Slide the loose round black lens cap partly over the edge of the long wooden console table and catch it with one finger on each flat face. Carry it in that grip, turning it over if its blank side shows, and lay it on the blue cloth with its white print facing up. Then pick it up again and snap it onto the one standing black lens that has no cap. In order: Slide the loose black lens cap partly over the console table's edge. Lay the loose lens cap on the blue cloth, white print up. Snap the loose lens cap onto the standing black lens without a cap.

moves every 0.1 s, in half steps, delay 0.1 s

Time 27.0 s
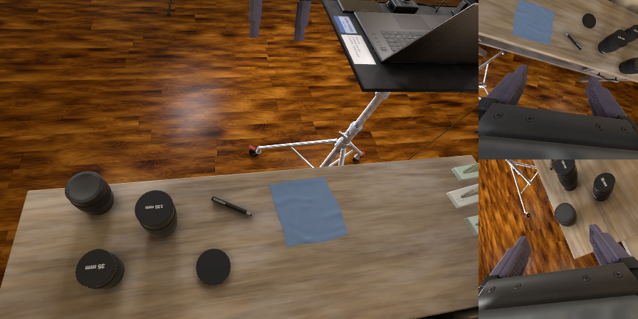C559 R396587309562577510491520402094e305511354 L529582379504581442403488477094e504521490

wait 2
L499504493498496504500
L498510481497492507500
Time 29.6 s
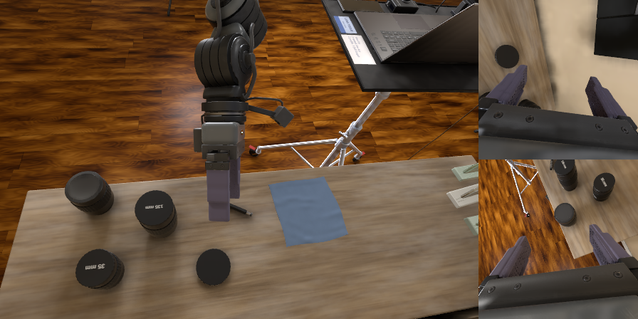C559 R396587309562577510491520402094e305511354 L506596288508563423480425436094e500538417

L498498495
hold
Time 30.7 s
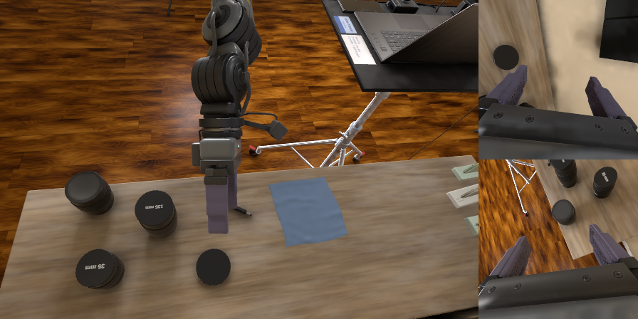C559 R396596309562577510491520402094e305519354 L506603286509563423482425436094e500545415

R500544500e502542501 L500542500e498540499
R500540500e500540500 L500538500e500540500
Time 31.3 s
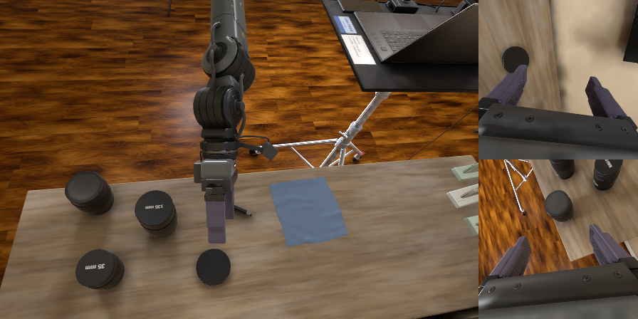C559 R396611309562577510491520402094e306533354 L506618286509563423482425436094e499559415

R500542500e500542500 L500542500e500540500
R500542500e500542500 L500542500e500540500
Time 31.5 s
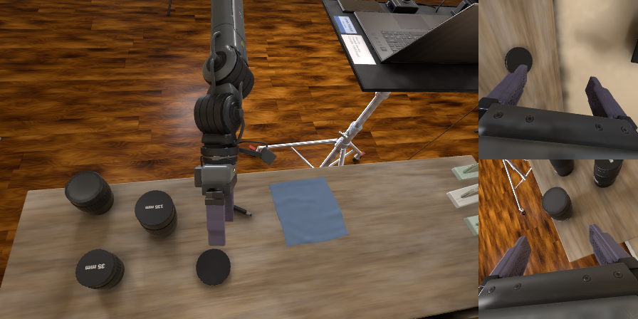C559 R396615309562577510491520402094e306538354 L506623286509563423482425436094e499564415

R500540500e500540500 L500540500e500540500
R500538500e500538500 L500538500e500540500
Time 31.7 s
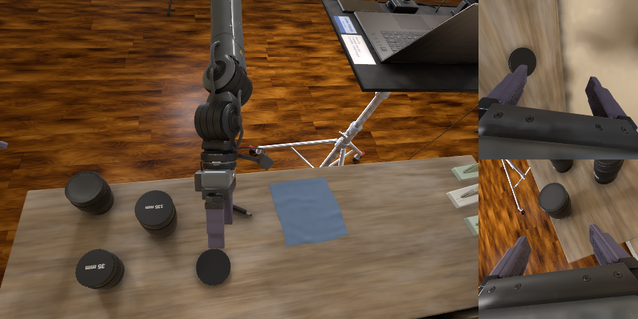C559 R396620309562577510491520402094e306542354 L506627286509563423482425436094e499569415

R500540500e500540500 L500540500e500540500
R500540500e500540500 L500540500e500540500
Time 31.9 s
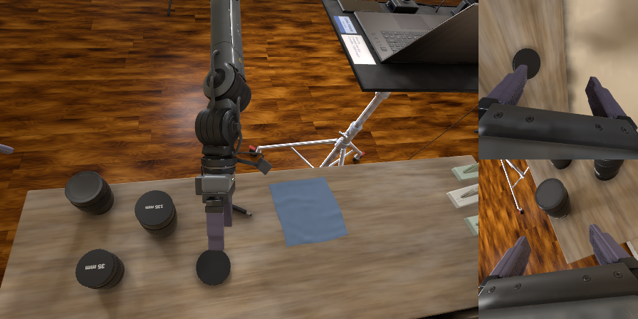C559 R396624309562577510491520402094e306547354 L506632286509563423482425436094e499573415

R499540502e500540500 L500540500e500540500
R500538500e498540499 L500538500e500540500
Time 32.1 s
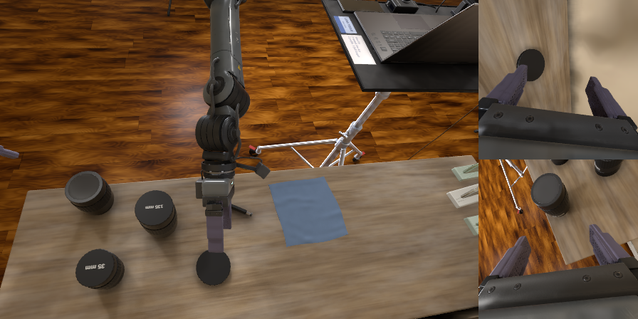C559 R396629309562577510491520402094e306551354 L506636286509563423482425436094e499577415

R500536500e498540499 L500534500e502540501
R500528500e496536500 L500528500e503540504
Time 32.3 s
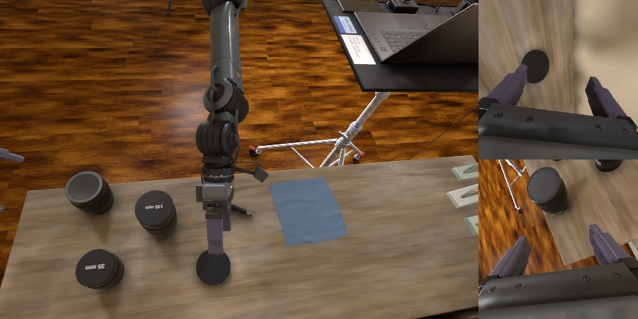C559 R396633309562577510491520402094e306556354 L506641286509563423482425436094e499582415

R500516500e496524498 L500518500e504526502
R501506498 L500508500e502510501
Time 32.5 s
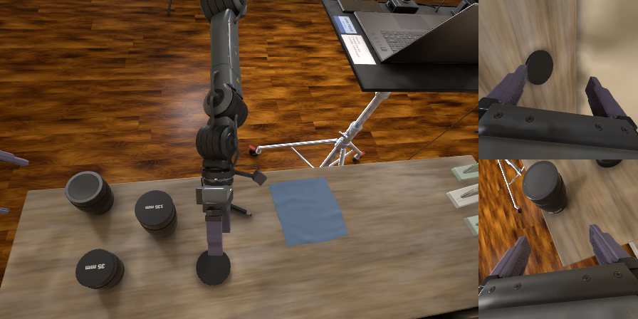C559 R396637309562577511491520402094e305560354 L506644286509563423482425436094e500586415

hold
hold
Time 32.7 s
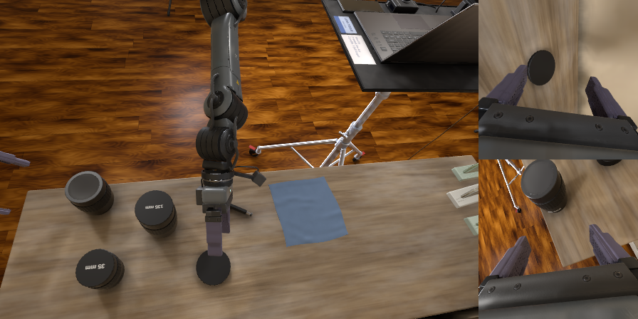C559 R396637309562577510491520402094e305561354 L506645286509563423482425436094e500588416

R499502502
hold
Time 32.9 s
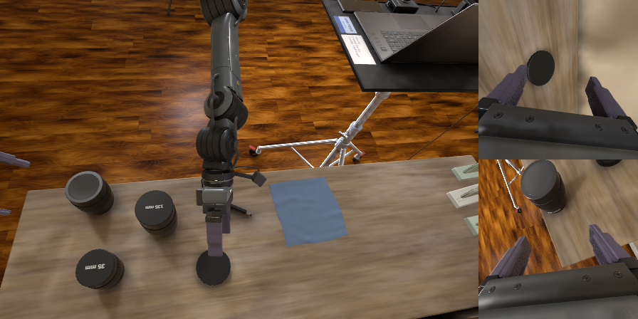C559 R396637309562577510491520402094e305561354 L506645286509563423482425436094e500588415

L501502498500500500460
L502508492500500500460
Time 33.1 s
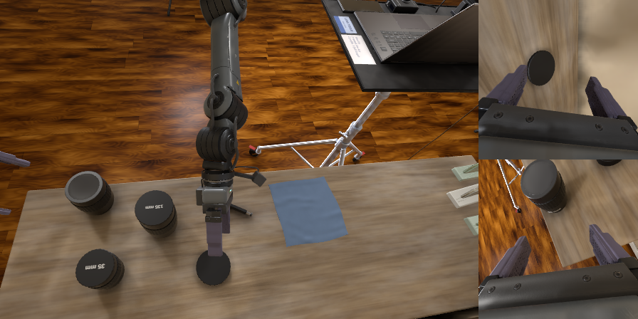C559 R396637309562577510491520402094e305561354 L506645286509563423482425436094e500588415

L502514483500500500460
L500518478
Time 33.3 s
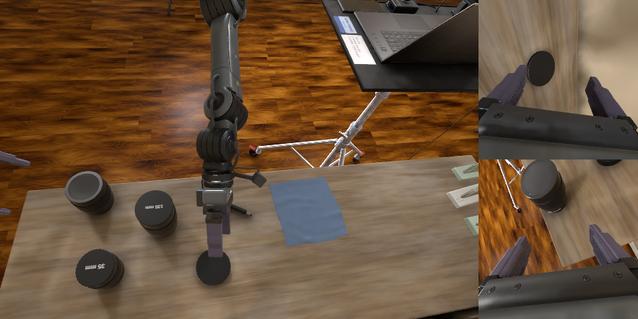C559 R396637309562577510491520402094e305561354 L507646285509563423482425436094e499588414

L501520476500500500460
L501522479500500500460
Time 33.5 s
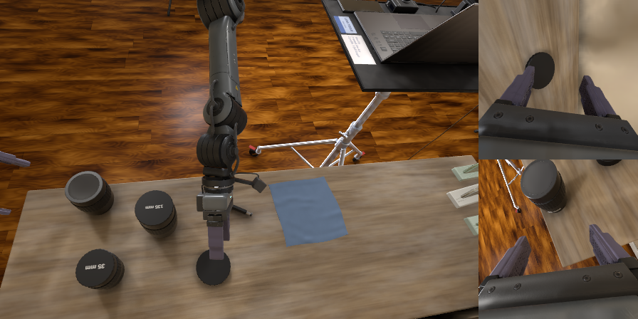C559 R396637309562577510491520402094e305561354 L507647282509563423482425436066e498587411

L501520479500500500460
L500518478500500500463
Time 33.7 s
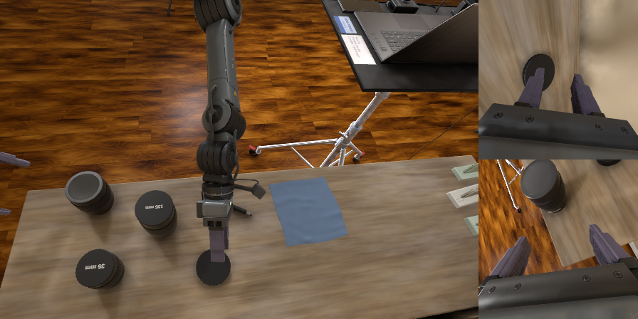C559 R396637309562577510491520402094e305561354 L507650280509563423482425436037e496587408

L500520478
L501520479
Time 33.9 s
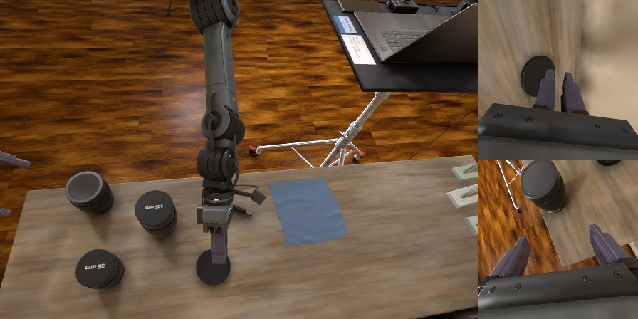C559 R396637309562577510491520402094e305561354 L507652277509563423482425437001e493585402

L503520479
L502520483
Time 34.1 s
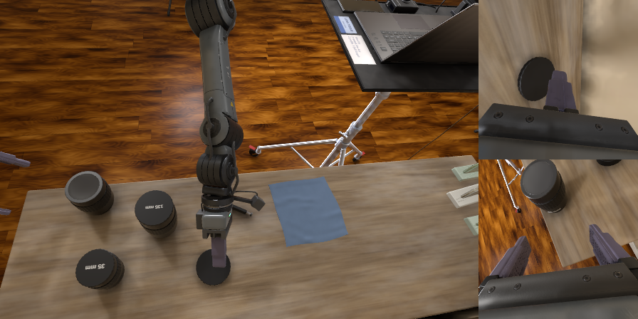C559 R396637309562577510491520402094e305561354 L507654275509563423482425437000e493584400

L500522487
L500522491
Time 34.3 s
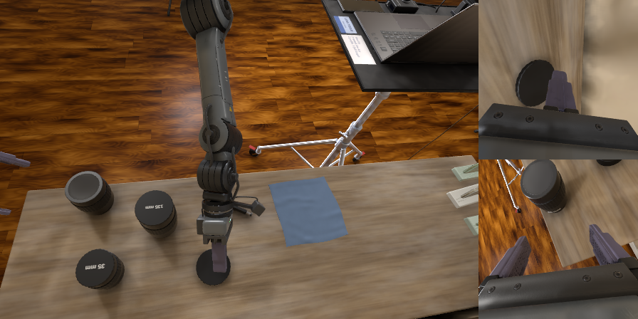C559 R396637309562577510491520402094e305561354 L507656273509563423482425437000e490583396

L500520496
L501518498
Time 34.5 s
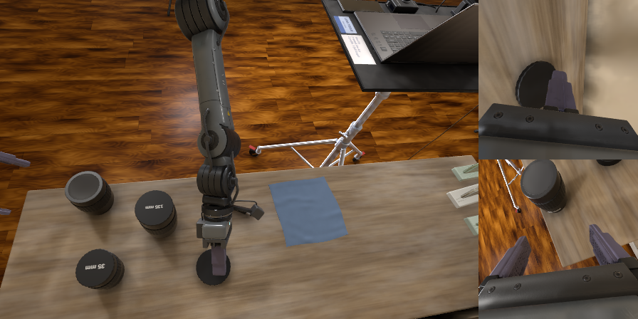C559 R396637309562577510491520402094e305561354 L507659272509563423482425436000e488581393

L502518501
L500510500
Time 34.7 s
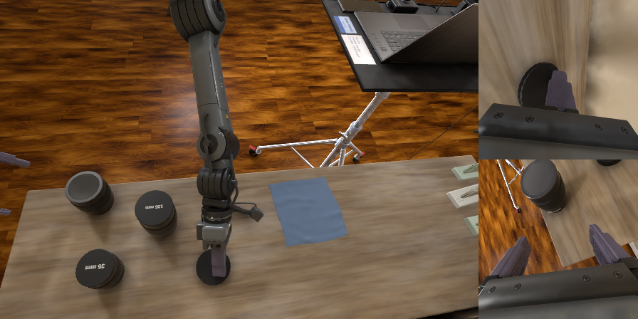C559 R396637309562577510491520402094e305561354 L507661272509563423482425437000e487580390

hold
hold
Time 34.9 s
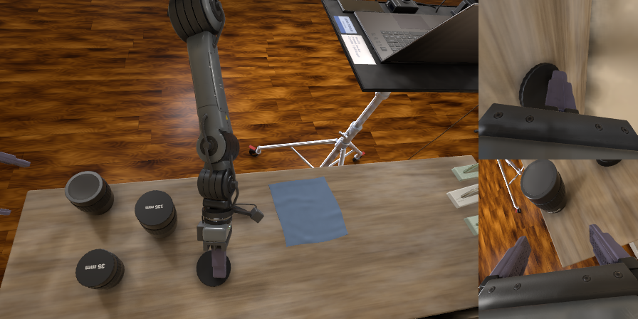C559 R396637309562577510491520402094e305561354 L507661271509562422482424437000e486580389

L490512515
L484514528
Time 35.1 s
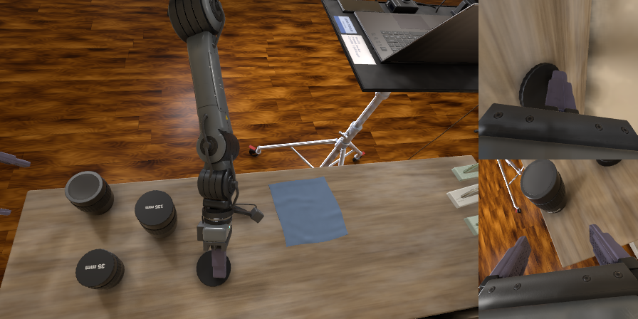C559 R396637309562577510491520402094e305561354 L507661271509562422482424437000e486580389

L478514545
L474514559
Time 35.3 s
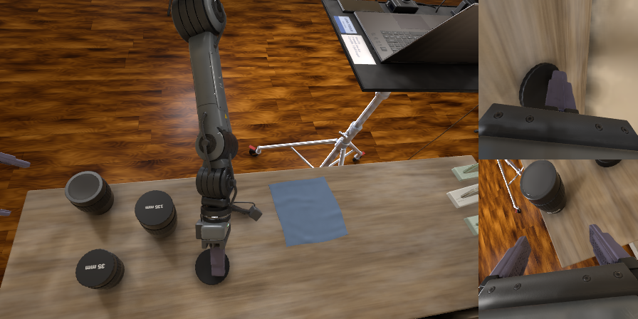C559 R397637309562577510491520402094e305561354 L506661273509562422482424438000e487583393

L472514567
L471514570
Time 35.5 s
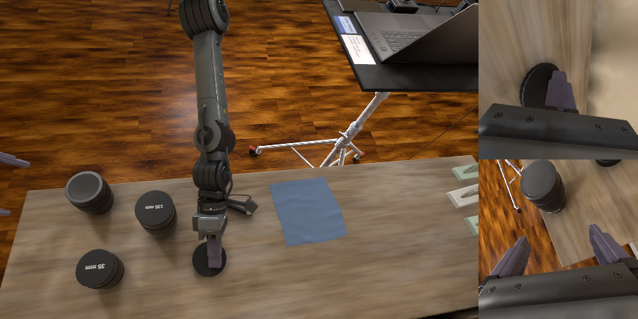C559 R396637309562577510491520402094e305561354 L504661278510562422482424438000e490587402

L470514572
L470514572
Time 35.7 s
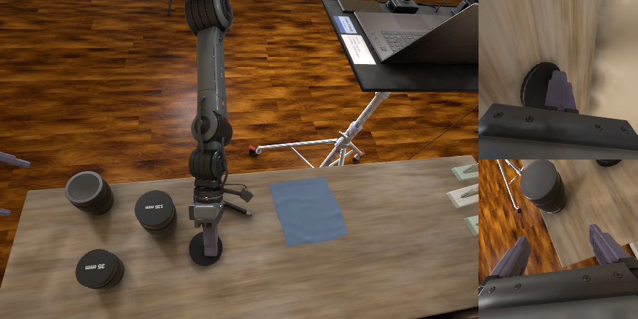C559 R396637309562577510491520402094e305561354 L501661284510562422482424438000e492590410

L468514571
L468514571e503516568
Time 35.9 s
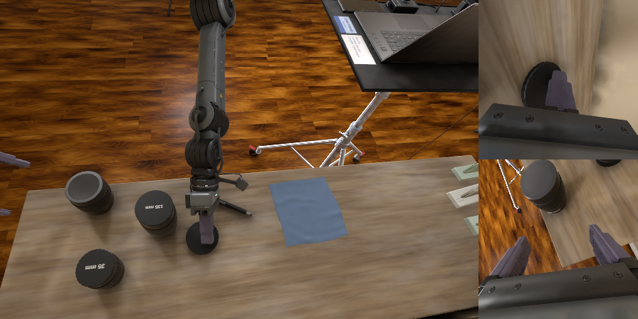C559 R396637309562577510491520402094e305561354 L498661291510562422482424438000e494592418

L468516571
L468516571504502500500
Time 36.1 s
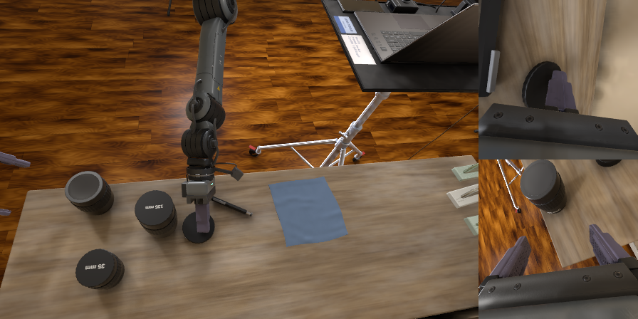C559 R397637309562577510491520402094e305561354 L495661298510561422482424438000e494594425

L468514571
L469516574
